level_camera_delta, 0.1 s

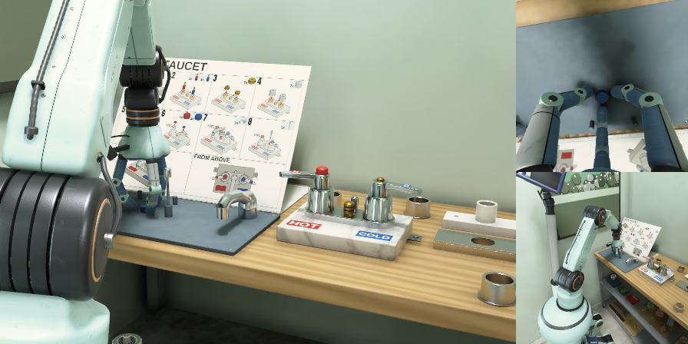R -203 370 1124, 0 100 -1, -48 1 88, 33, tips 0 -24 147, 21 12 147, -21 12 147. Base. Camera 387, 0 26 96, 100 -1 0

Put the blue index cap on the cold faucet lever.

R500503500500500500501t500500500i500500500m500500500 B500500500
